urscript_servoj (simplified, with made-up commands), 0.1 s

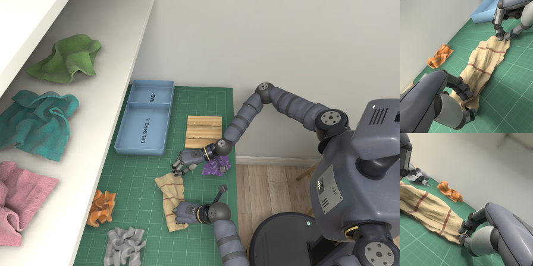R joints 67 54 -92 107 -11 -37 97, 630 -170 801, 55 21 -81, 79 19 58, 0, tips 16 42 123, 23 55 125, 6 55 124, -10 42 58, -22 41 52. L joints 73 29 -84 103 36 -65 61, 583 20 802, 13 -5 -99, -93 34 -14, 22, tips 15 -29 124, 24 -66 125, 7 -65 126, -10 -41 66, -22 -39 59. Torso joints 569. Base. Camera 513 447 1840, 3 -63 -78, -100 -4 0
right: servoj([1.1679, 0.9444, -1.6053, 1.8680, -0.1996, -0.6442, 1.6890])
right: rq_move(255)
right: set_thumb([0.016, 0.042, 0.123])
right: set_index([0.023, 0.055, 0.125])
right: set_middle([0.006, 0.055, 0.124])
right: set_ring([-0.010, 0.042, 0.058])
right: set_little([-0.022, 0.041, 0.052])
left: servoj([1.2734, 0.5114, -1.4735, 1.7961, 0.6362, -1.1357, 1.0694])
left: rq_move(197)
left: set_thumb([0.015, -0.029, 0.124])
left: set_index([0.024, -0.066, 0.125])
left: set_middle([0.007, -0.065, 0.126])
left: set_ring([-0.010, -0.041, 0.066])
left: set_little([-0.022, -0.039, 0.059])
set_torso([0.569])
set_base([0.000, 0.000, 0.0000])

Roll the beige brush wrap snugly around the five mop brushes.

right: rq_move(254)
right: set_thumb([0.015, 0.043, 0.122])
right: set_index([0.023, 0.054, 0.125])
right: set_middle([0.006, 0.054, 0.124])
right: set_ring([-0.011, 0.042, 0.058])
right: set_little([-0.021, 0.041, 0.052])
left: rq_move(196)
left: set_middle([0.007, -0.066, 0.126])
left: set_little([-0.021, -0.039, 0.060])
set_base([0.000, 0.000, -0.0002])
